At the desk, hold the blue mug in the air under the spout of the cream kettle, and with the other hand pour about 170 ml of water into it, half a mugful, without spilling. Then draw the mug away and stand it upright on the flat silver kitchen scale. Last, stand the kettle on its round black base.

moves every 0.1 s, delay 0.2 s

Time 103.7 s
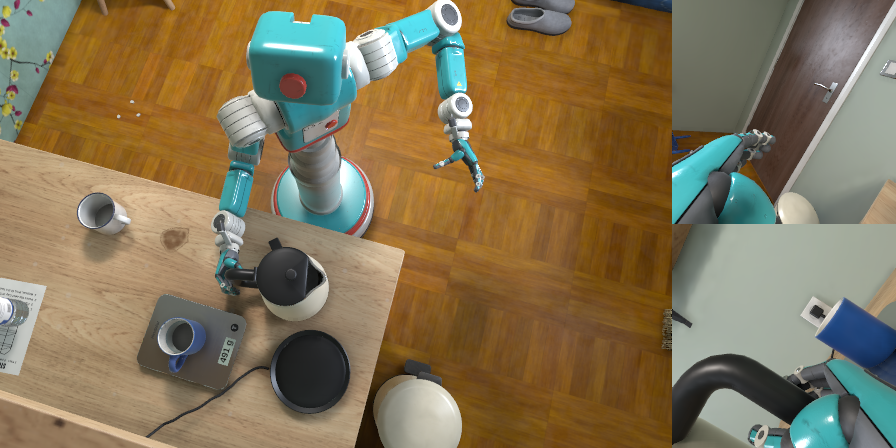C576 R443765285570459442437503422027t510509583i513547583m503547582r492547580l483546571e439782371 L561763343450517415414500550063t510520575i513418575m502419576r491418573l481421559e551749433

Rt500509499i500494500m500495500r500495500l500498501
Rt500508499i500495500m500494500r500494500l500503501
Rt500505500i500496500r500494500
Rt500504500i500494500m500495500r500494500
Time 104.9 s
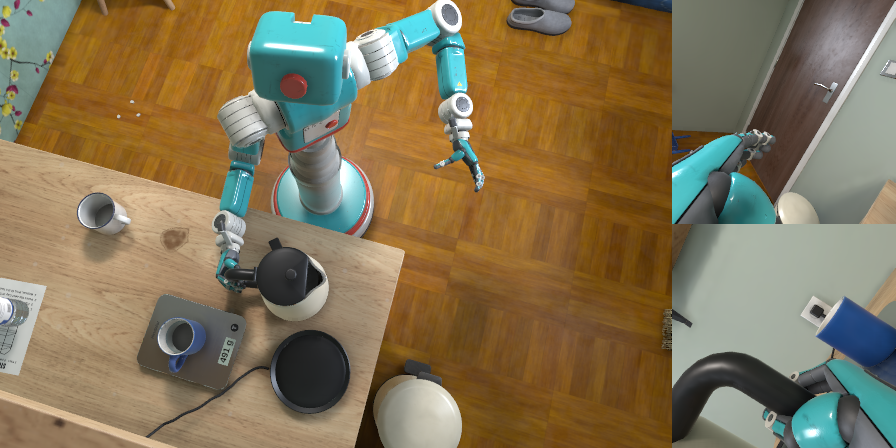C576 R444765285570459442437503422000t510527580i515534582m504531580r491531580l481544572e439782371 L561763344450517415414499550063t510520575i513418575m502419576r491418573l481421559e551749434

Rm501498499r500499500
hold
hold
Rm500497498r502495498
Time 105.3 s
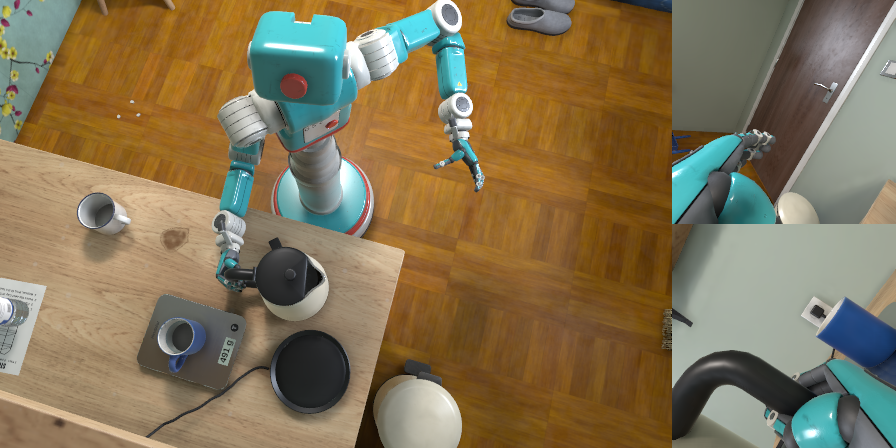C576 R444765285570459442437502422000t510527580i514533582m503529579r492530580l481542571e439782371 L561763344450517415414500550063t510520575i513418575m502419576r491418573l481421559e551749434

hold
hold
Rr500499499
hold
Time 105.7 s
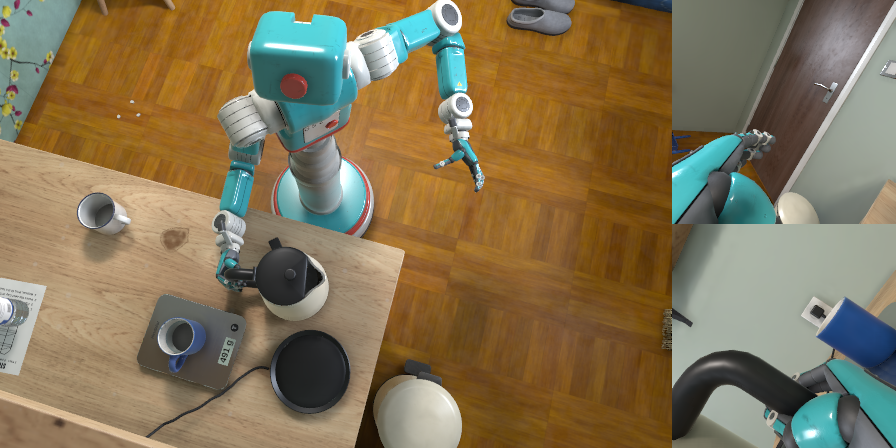C576 R444765285570459442437502422000t510527580i514533581m504530579r493527579l482541571e439782371 L561763344450517415414500550063t510520575i513418575m502419576r491418573l481421559e551749434

hold
hold
R498497500500500498500
R498494500499501498500
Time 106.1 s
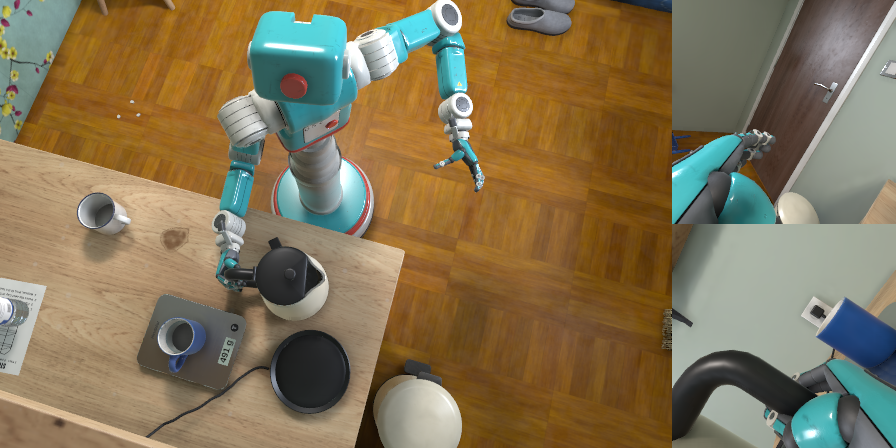C576 R444765285570459442437502422000t510527580i514533581m504530579r493527578l482541571e439782371 L561763344450517415414500550063t510520575i513418575m502419576r491418573l481421559e551749434

R498488499499502497500
R499481499499502495500
R500478499498503494500t507530481i499484491r500501500
R501477499498503494500
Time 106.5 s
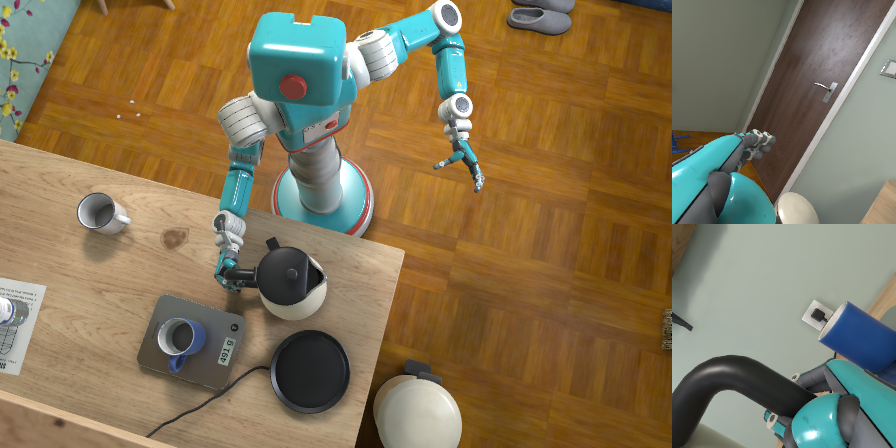C576 R443763285569458441436502423000t509526580i513532581m504530579r493527578l481541571e439782371 L561763343450517415414500550063t510520575i513418575m502419576r491418573l481421559e551749434

R502474498498503493500t510532479i499487493l502499500
R501476498498503493500
R500483499499502494500
R500489500499502495500
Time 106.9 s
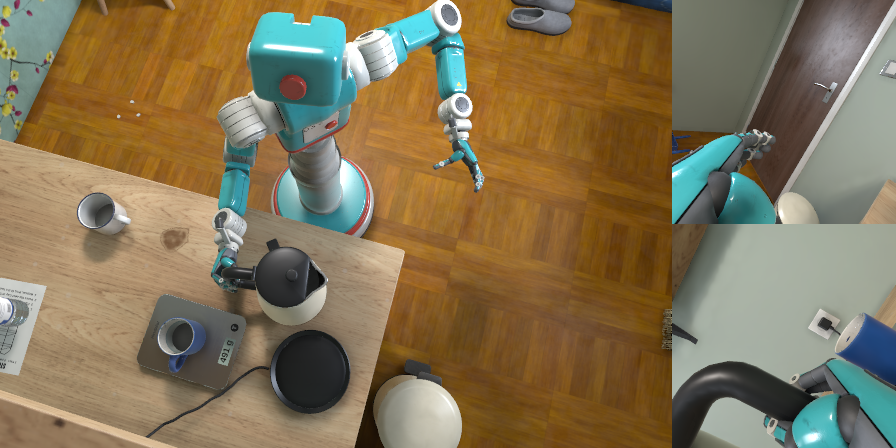C576 R443753284564453439432503426000t507524580i513531581m504530579r493528578l481542571e435781370 L560763343450517415414500550063t510520575i513418575m502419576r491418573l481421559e551749434

hold
hold
Rt510532479i499486492l500499500
hold
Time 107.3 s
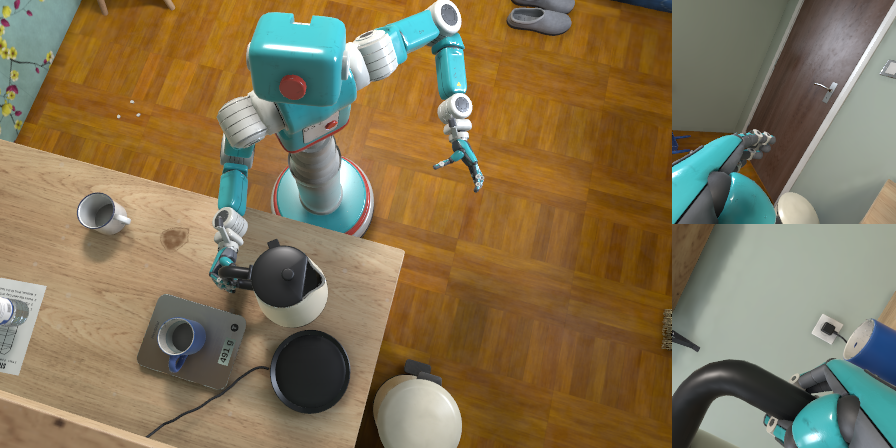C576 R443749283562451438431503428000t507524580i514532581m504530579r493528578l481542571e434781368 L560763343450517415414500550063t510520575i513418575m502419576r491418573l481421559e551749434

R500497500
R501497496
R502497489501501496500
R504497479501503495500
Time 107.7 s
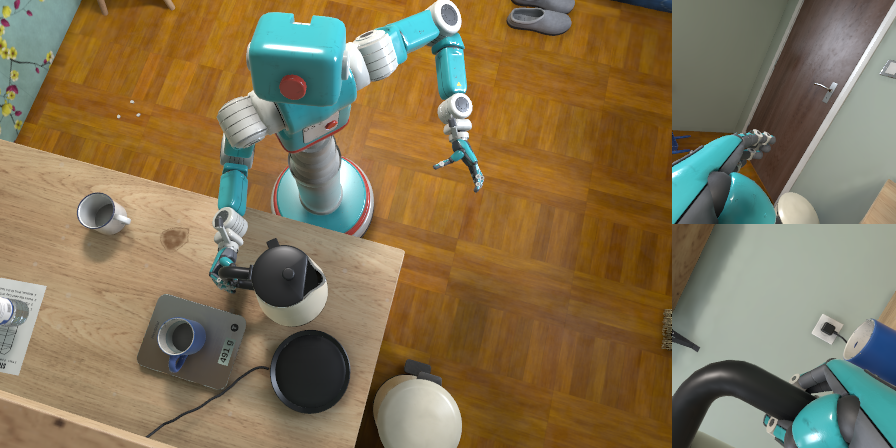C576 R443749283562451438431503428000t507524580i513531581m504530579r493528578l480542572e434781368 L560763343450517415414500550063t510520575i513418575m502419576r491418573l481421559e551749434

R506497471502505495500
R508498466502506495500
R508498465502506495500
R509498465501506495500
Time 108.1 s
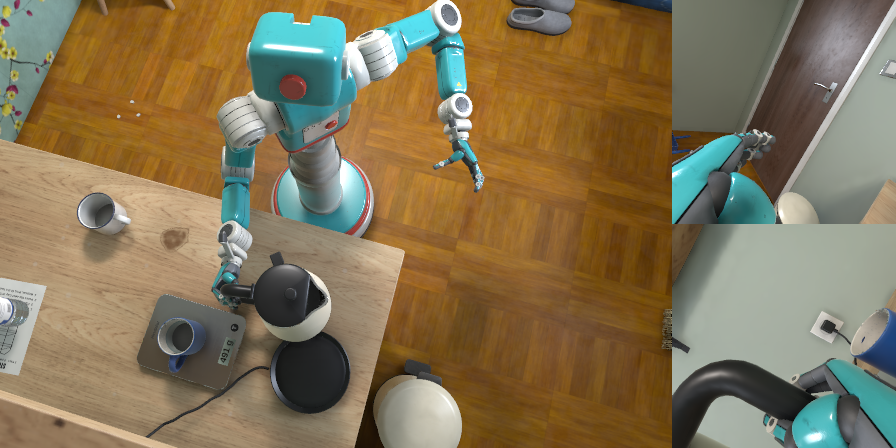C576 R445749275559452435428505431000t507524580i513531581m504530579r493528578l480542572e434781360 L560763343450517415414500550063t510520575i513418575m502419576r491418573l481421559e551749434

R509498465500506496500
R510499466500505496500t511532479l502497500
R510500469500504496500
R509502474500503496500e544482472
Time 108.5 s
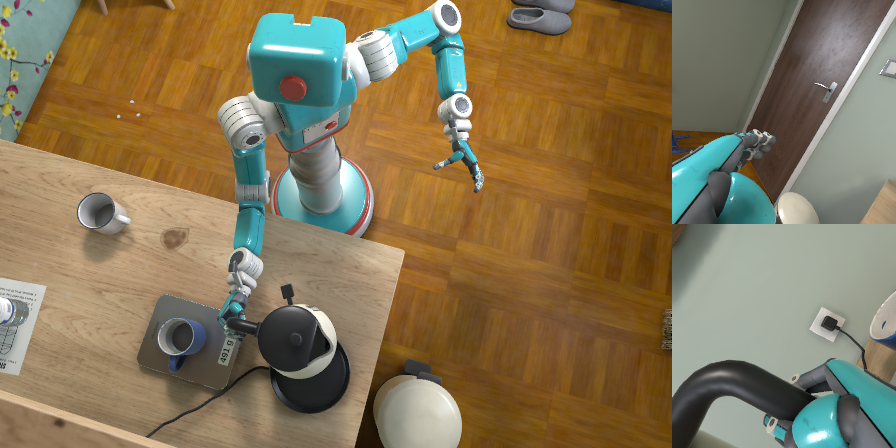C576 R449750257552452429422507438000t507524580i513531581m504530579r493528578l480542572e445781346 L560763343450517415414500550063t510520575i513418575m502419576r491418573l481421559e551749434

R508505479500503496500e535480476
R506505485e524482482
R504504491499501496500e516486487
R503502496499501496500e510491492
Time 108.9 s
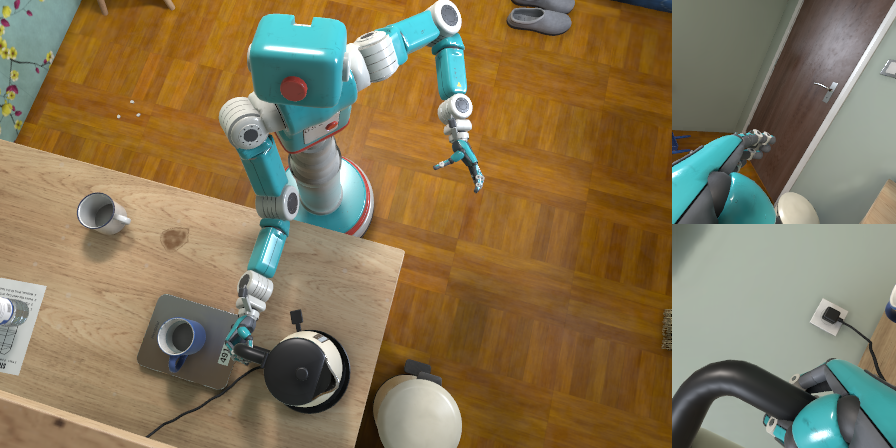C576 R452752247548453426419507442000t508524580i513531581m504530579r493528578l480541572e460775334 L560763343450517415414499550063t510520575i513418575m502419576r491418573l481421559e551749434

R501500499e506494495
R500498501
hold
hold
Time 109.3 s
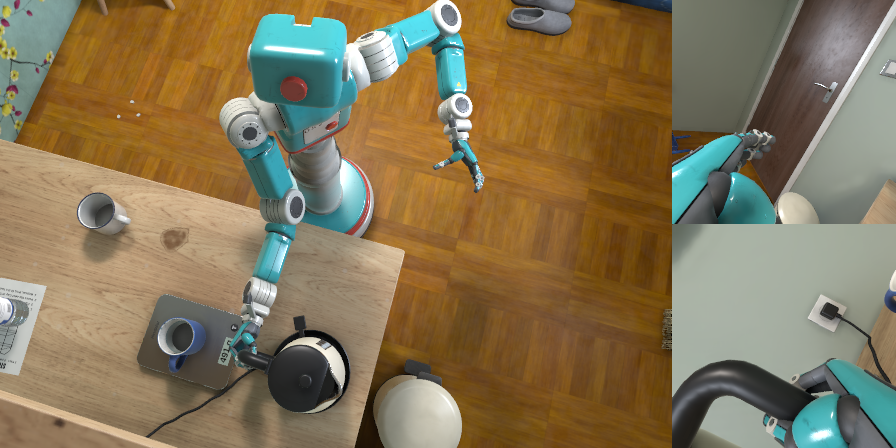C576 R453755244547452426418507443000t508524580i513531581m504530579r493528578l480541572e464772331 L560763343450517415414500550063t510520575i513418575m502419576r491418573l481421559e551749434

R500497502
R500498502t512532479i499487493l501497499
R500499503
R500500504
